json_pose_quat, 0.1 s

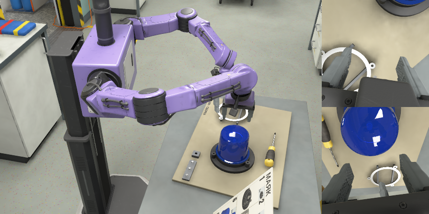R 549 -174 1045, 3 25 -97, -99 12 0, 78. L 529 -23 967, 9 -25 -96, -94 -33 0, 78. Base. Camera 388 -1187 1864, -9 79 -61, 100 9 -3
{"right": {"position": [0.549, -0.174, 1.045], "rotation": [0.095, -0.658, 0.742, 0.086], "gripper": 0.078}, "left": {"position": [0.529, -0.023, 0.967], "rotation": [0.077, 0.808, -0.573, 0.111], "gripper": 0.078}, "base": [0.000, 0.000, 0.000]}

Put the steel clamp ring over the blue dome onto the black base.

{"right": {"position": [0.569, -0.108, 1.045], "rotation": [0.090, -0.732, 0.669, 0.096]}, "left": {"position": [0.530, 0.046, 0.952], "rotation": [0.076, 0.814, -0.566, 0.107]}}
